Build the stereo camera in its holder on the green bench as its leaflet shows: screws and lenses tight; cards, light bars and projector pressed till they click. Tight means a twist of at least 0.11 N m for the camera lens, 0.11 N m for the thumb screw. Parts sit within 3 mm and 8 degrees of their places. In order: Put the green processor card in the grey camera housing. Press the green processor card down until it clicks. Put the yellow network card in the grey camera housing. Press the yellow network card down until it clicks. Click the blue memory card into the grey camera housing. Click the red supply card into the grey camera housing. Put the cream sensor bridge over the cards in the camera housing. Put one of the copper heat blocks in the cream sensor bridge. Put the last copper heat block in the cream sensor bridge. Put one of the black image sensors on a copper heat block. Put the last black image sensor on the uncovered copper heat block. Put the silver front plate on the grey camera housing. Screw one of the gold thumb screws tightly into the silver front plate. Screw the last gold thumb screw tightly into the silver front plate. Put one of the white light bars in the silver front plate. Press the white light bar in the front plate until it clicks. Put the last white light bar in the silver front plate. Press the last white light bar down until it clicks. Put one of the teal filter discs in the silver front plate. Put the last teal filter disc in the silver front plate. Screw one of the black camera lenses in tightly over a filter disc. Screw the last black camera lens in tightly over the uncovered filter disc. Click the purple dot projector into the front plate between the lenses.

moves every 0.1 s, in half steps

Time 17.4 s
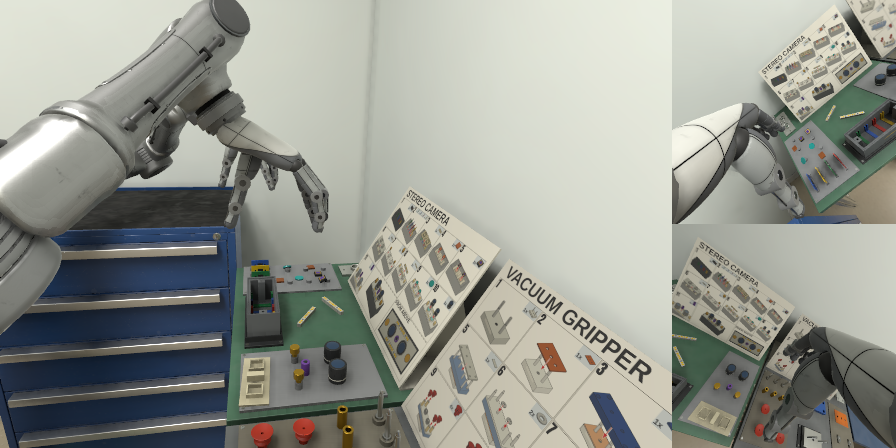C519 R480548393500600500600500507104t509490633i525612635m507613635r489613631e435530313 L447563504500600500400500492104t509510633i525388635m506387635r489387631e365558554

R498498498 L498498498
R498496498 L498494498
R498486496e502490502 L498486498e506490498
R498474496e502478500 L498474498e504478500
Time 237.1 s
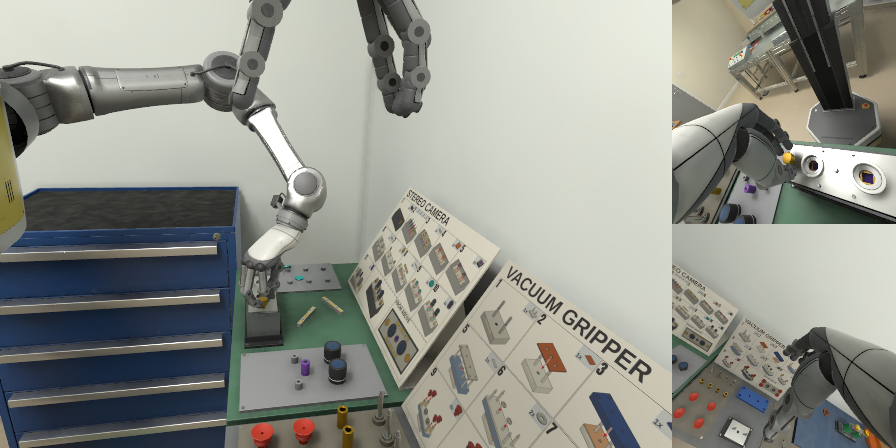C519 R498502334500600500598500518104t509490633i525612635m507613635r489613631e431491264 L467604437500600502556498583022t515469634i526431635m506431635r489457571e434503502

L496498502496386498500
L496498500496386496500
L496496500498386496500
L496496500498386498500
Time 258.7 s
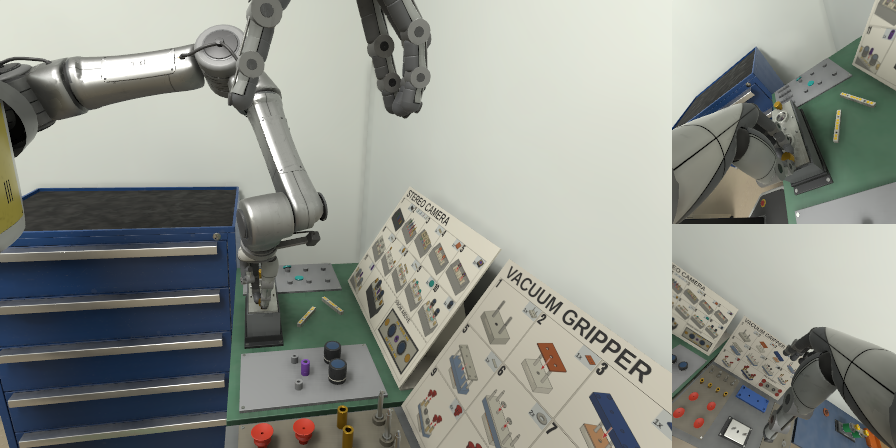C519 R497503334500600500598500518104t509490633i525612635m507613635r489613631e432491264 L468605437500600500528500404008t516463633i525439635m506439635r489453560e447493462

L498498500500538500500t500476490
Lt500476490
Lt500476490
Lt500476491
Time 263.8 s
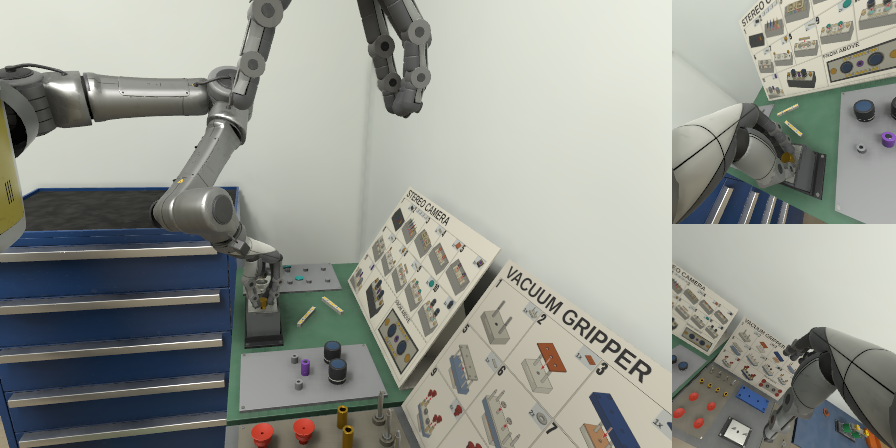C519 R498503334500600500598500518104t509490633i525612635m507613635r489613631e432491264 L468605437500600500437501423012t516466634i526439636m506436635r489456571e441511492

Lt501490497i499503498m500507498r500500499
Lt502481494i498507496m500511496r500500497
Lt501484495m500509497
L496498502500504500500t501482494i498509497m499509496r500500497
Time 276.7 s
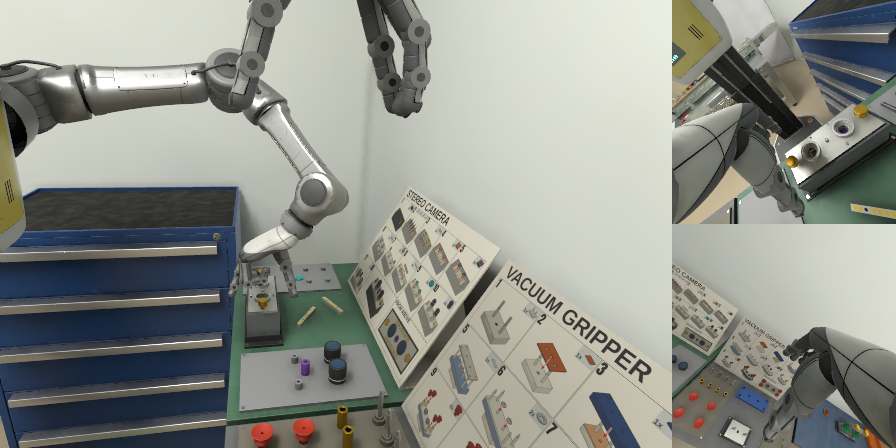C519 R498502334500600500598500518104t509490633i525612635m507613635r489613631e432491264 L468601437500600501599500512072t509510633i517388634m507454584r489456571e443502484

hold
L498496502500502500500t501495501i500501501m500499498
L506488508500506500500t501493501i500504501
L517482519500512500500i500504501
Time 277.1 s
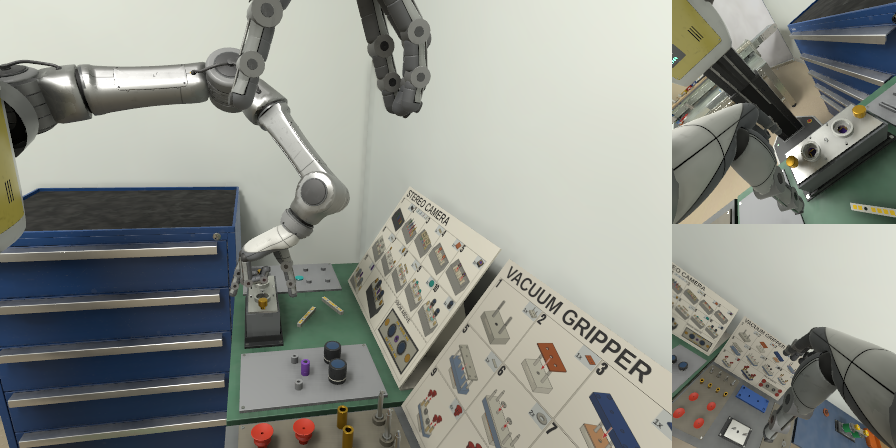C519 R498502334500600500598500518104t509490633i525612635m507613635r489613631e432491264 L468601437500600501599500511069t509507633i517389635m507453580r489456571e443502484

L537490539500526500500t500499500i500504501
L556502556500540500500t500494501i500509502m500500499r500500499e513518468
L566514566500550500500t500499500i500501500m500501500r500500501e518528455
L571520567500558500500t500498500i500501500m500501500
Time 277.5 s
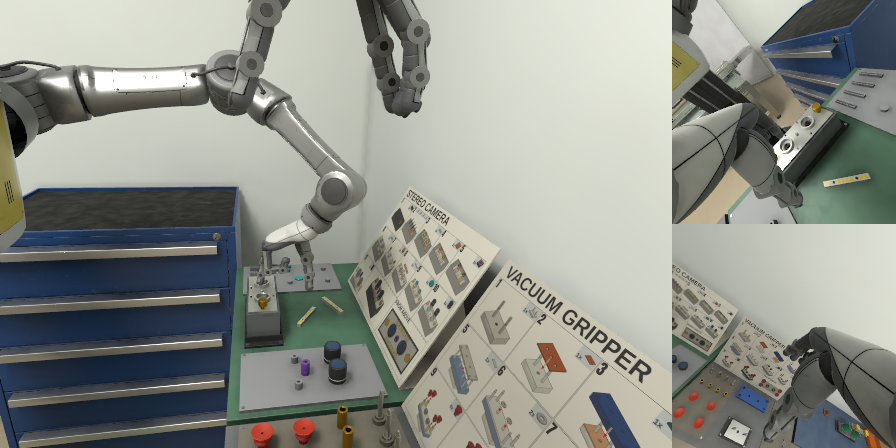C519 R498502334500600500598500518104t509490633i525612635m507613635r489613631e432491264 L479600448500600500599500484059t510501634i517398637m507453580r489456571e445504479

L569524570502562500500t500492501i500507501m500500498r500500498
L567526568502562500500t500501499i500499499m500499500r500500499
L562532564502560500500t500499500i499500500e511556472
Re506504504 L558536560504554498500t499506499i499495499r500500502e507560476
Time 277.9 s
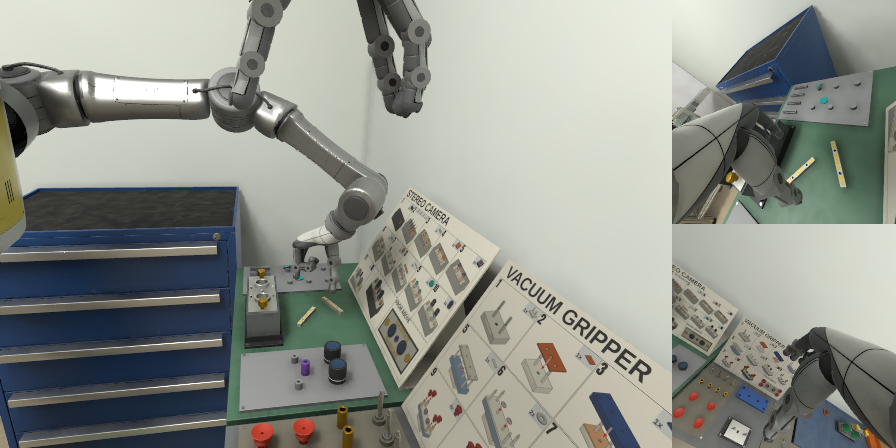C519 R498502334500600500598500518104t509490633i525612635m507613635r489613631e432491264 L494606462498600499582502443058t510499634i516397636m507453580r489457570e448513472

L548542550504546498500i500498499r500500501e503560478
L535542539504536498500e501556480
L521542525502526496500t500501500
L511540516502518496500
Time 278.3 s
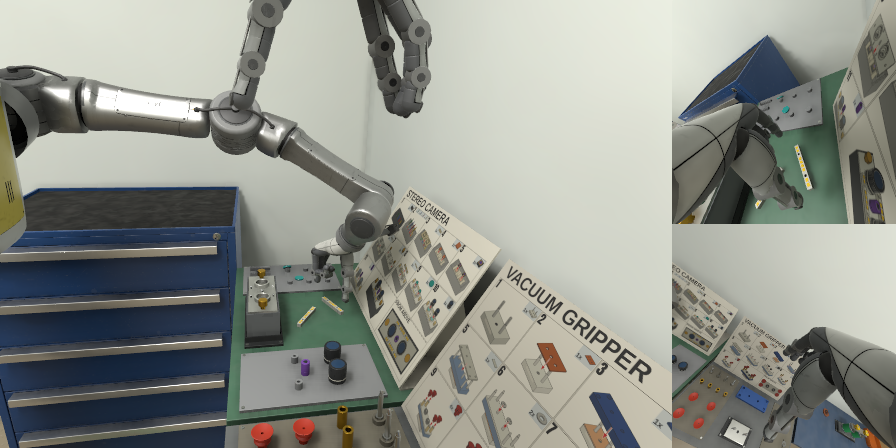C519 R498503334500600500598500518104t509490633i525612635m507613635r489613631e432491264 L503615470498600501564502423062t510503634i516396635m507453580r489457571e448523470

L502528508
hold
hold
L496500500
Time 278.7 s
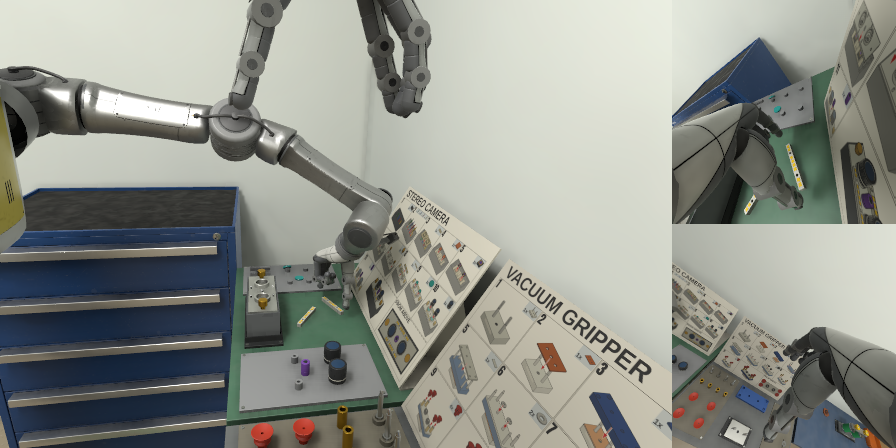C519 R498502334500600500598500518104t509490633i525612635m507613635r489613631e432491264 L504619471499600502561502421062t510503634i516396635m507453580r489457571e448526469

hold
hold
hold
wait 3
L494496504
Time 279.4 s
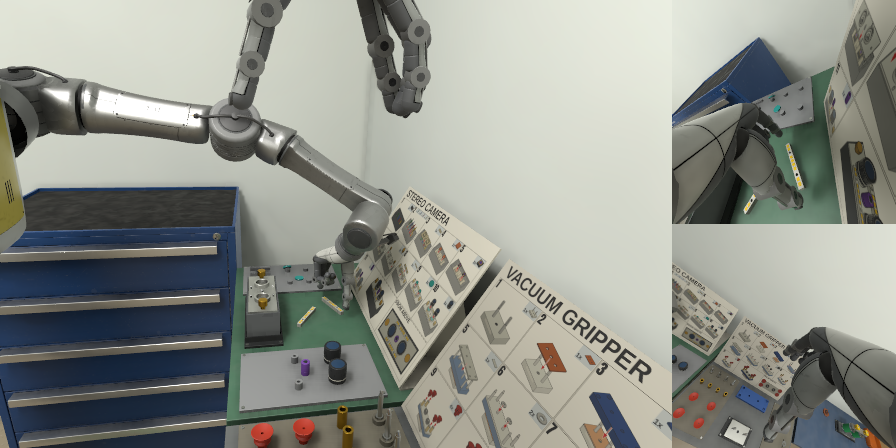C519 R498502334500600500598500518104t509490633i525612635m507613635r489613631e432491264 L503619471499600502561502421062t510503634i516396635m507453580r489457571e448526469

hold
L496498502
hold
L496500502t500499500i500503500
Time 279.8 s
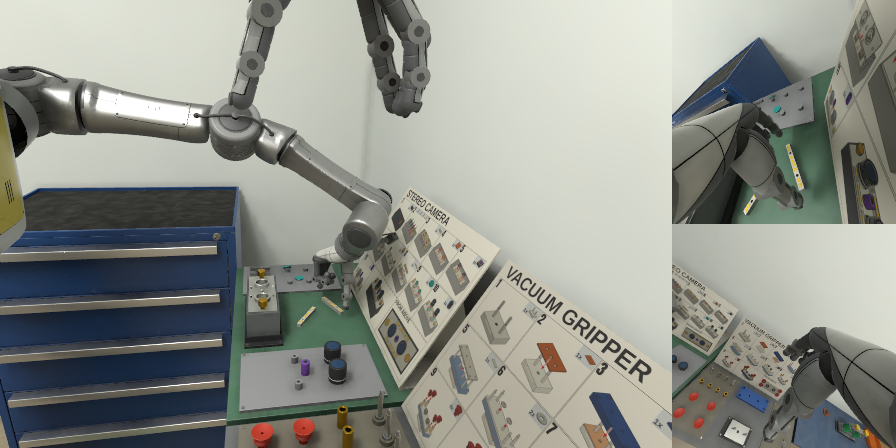C519 R498502334500600500598500518104t509490633i525612635m507613635r489613631e432491264 L503619471499600502561502421062t510503634i516396635m507453580r489457571e448526469

L496512504
L498524504t500494501i500507501m500500499r500500499
L496528504t500499500i500501500m500501500r500500501
L496524502500502500500i500501500r500500501
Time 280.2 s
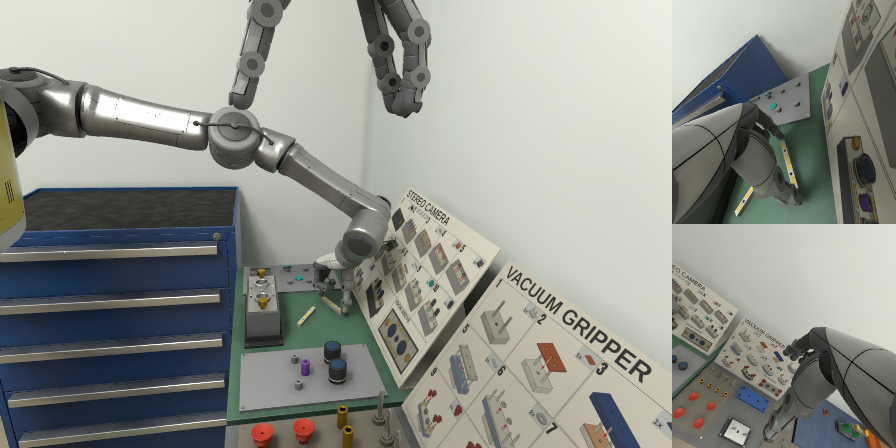C519 R498502334500600500598500518104t509490633i525612635m507613635r489613631e432491264 L503624472499600502561502421057t510500634i516401636m507453580r489457571e447530467

Lt500500499i500497500m500500501
L496502502i500498500
L496502502500500500500t500498500i500504500
L496500502t501495500i500504500r500500499
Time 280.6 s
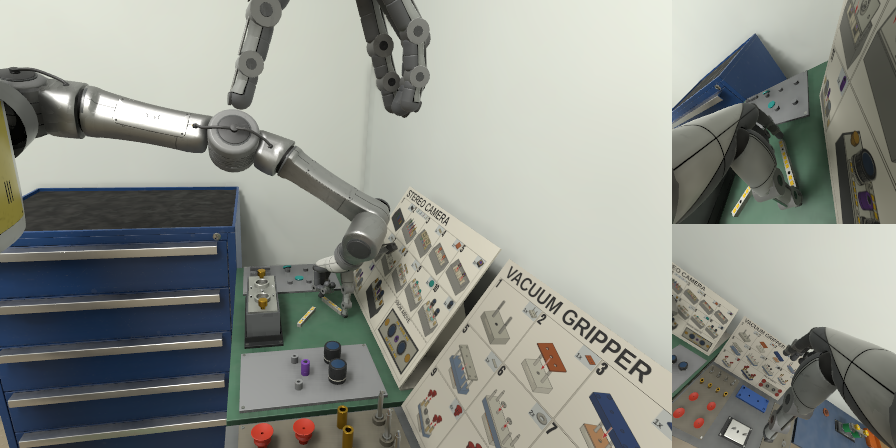C519 R497502334500600500598500518104t509490633i525612635m507613635r489613631e432491264 L503625471499600501561502420057t510500633i516402636m507453580r489457572e447532467

Lt501493501i500504500
Li500505498
Lt501493500
Lt500497500i500501500
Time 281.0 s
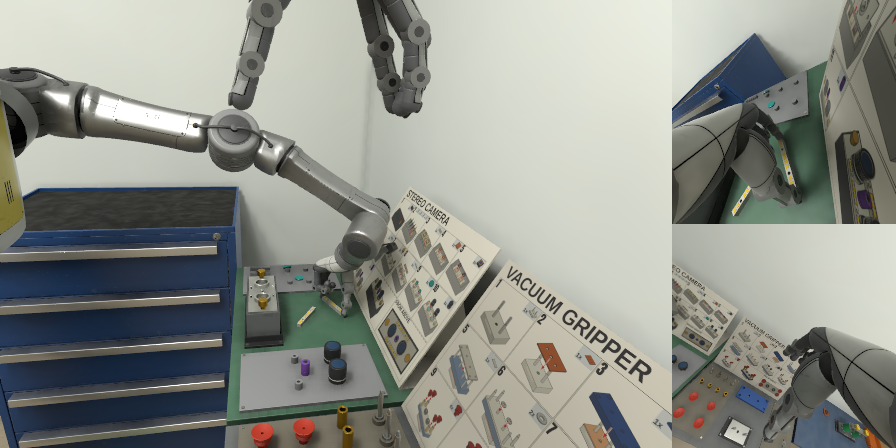C519 R498503334500600500598500518104t509490633i525612635m507613635r489613631e432491264 L504625471499600501560502420053t511498633i516405634m507453581r489457571e447531467

Lt500490501i500507502m500500498r500500499
Lt501483500i501516501m500500496r500500497
Lt501478500i501520500r500500497
Lt501478500i501518499m500500497r500500497
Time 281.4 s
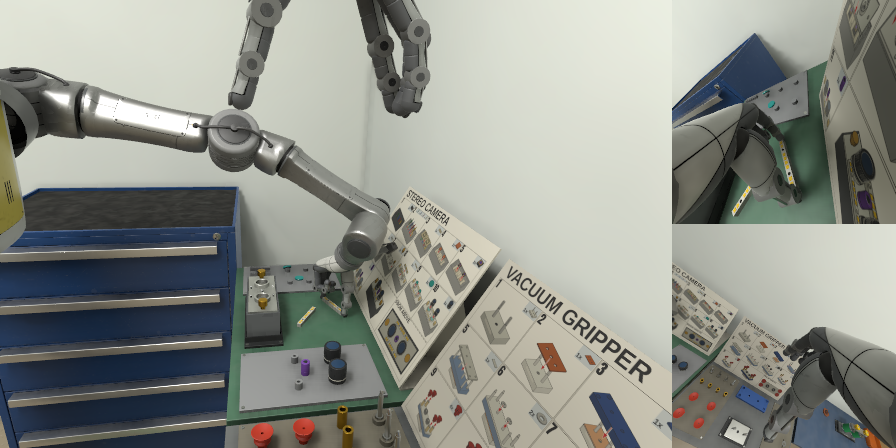C519 R497502334500600500598500518104t509490633i525612635m507613635r489613631e432491264 L504625471499600501561502420051t511497634i516407635m507453577r489456568e447531467

Lt501478500i501519499m500500497r500500497
Lt501478500m500500497r500500497
Lt501478500m500500497r500500497
Lt501478500m500500497r500499497
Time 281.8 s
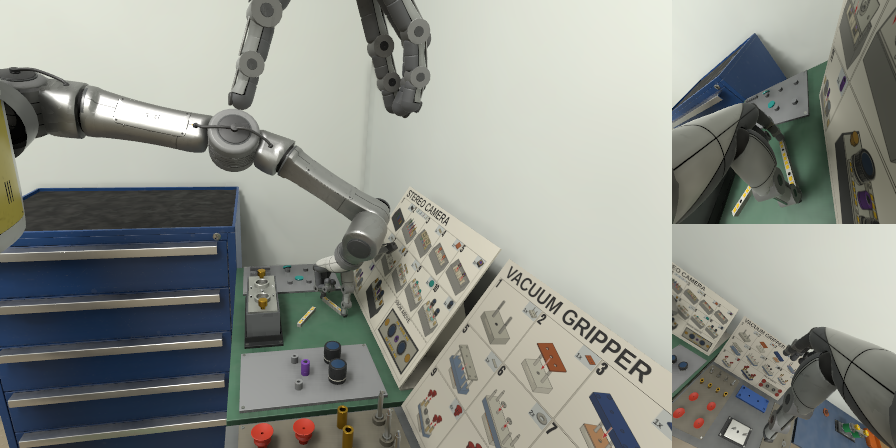C519 R497502334500600500598500518104t509490633i525612635m507613635r489613631e432491264 L504625471499600501561502420051t511497634i516407636m507453573r489456565e447531467

Lt501478500m500500497r500499497
L492492500t501478500m500500497
L486476499500504502500t501478500m500500497r500499498
L474460491500510500500t501478500m500499498
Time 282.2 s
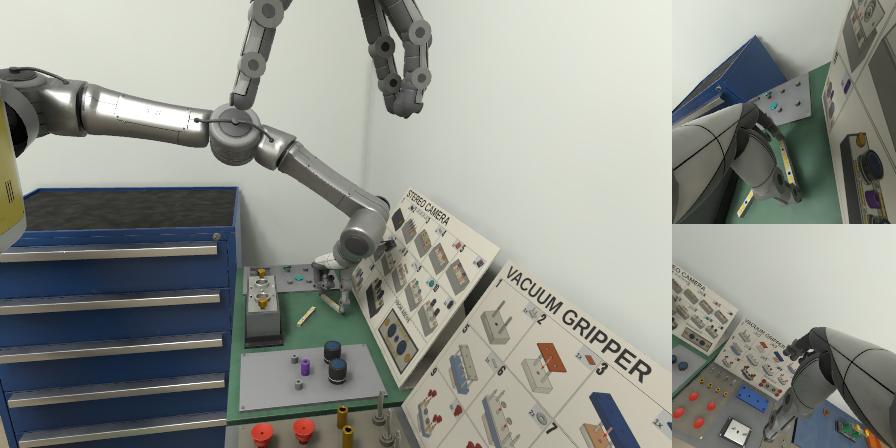C519 R498503334500600500598500518104t509490633i525612635m507613635r489613631e432491264 L502622471499600501559502419051t511497634i516407636m507453569r489455561e447528469

L453450480500518500500t500478500m500499498r500499499
L435446470500524500500t500478499r500499499
L425444467500528500500t500478499
L421446465500530502500t500479499
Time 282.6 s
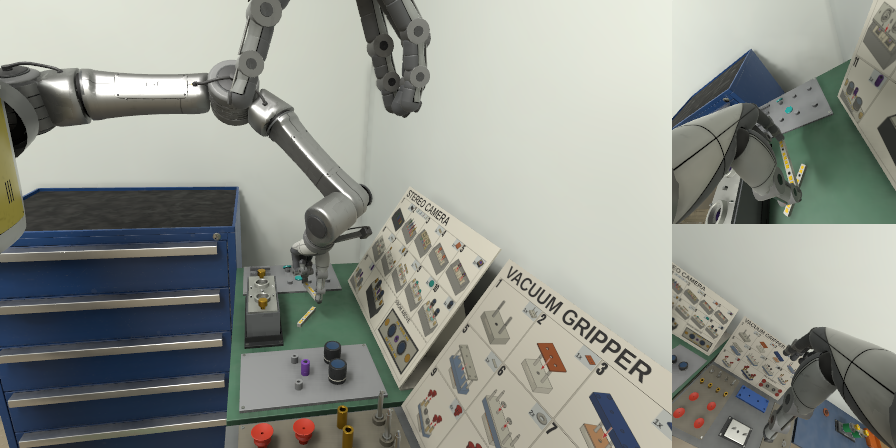C519 R497502334500600500598500518104t509490633i525612635m507613635r489613631e431491264 L491613466500600502546501411051t511497634i516406636m507452568r489454560e446508476

L421448463500530502500t500479499e488420504
L423454465500528502500t500479500
L429460469500524504500t500479500
L443476474500516504500t500479500
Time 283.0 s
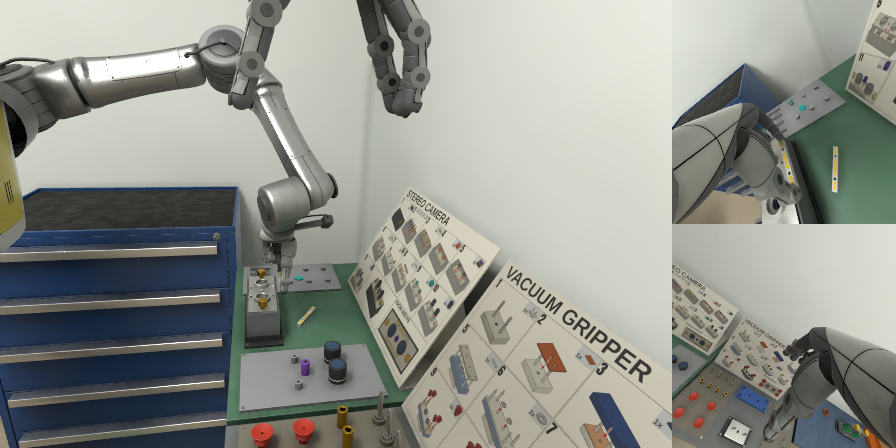C519 R497502334500600500598500518104t509490633i525612635m507613635r489613631e432491264 L475603458501600502526502403051t511497634i516407636m507452567r489454560e444492477

L463496483500508502500t500478499
L480508493500504502500t500478499
L492508498t500478499
L496504502t500479499
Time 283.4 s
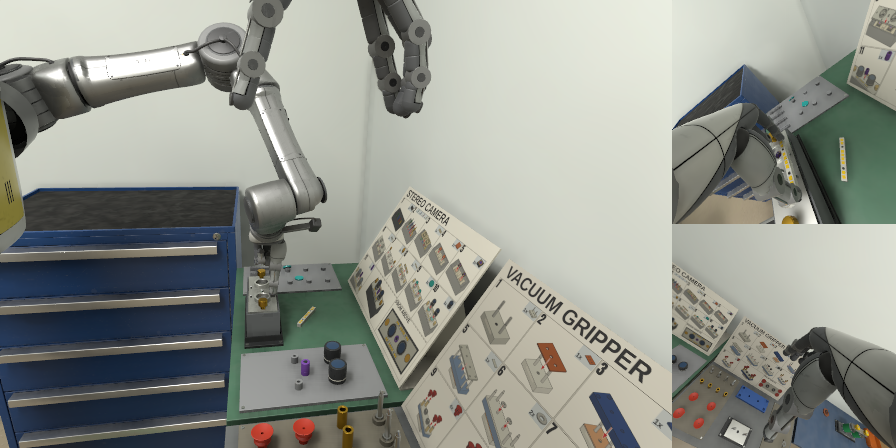C519 R498503334500600500598500518104t509490633i525612635m507613635r489613631e432491264 L470604455500600502522502402051t511496634i516406636m507452567r489454560e444491476

Lt500479499
Lt500479500
Lt500479500
Lt500479500
Lt500478499
Lt500478499
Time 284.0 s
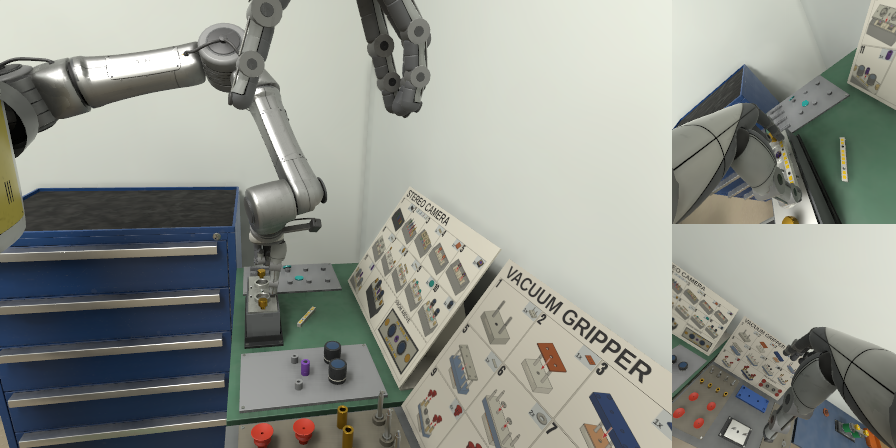C519 R497502334500600500598500518104t509490633i525612635m507613635r489613631e432491264 L470604456500600502522502402051t511497634i516406636m507452567r489454560e444492476

Lt500479499
L498500500498500500500t500479499
L498502500496498500500t500479499
L500506502496498502500t500479500
L500506502t500479500
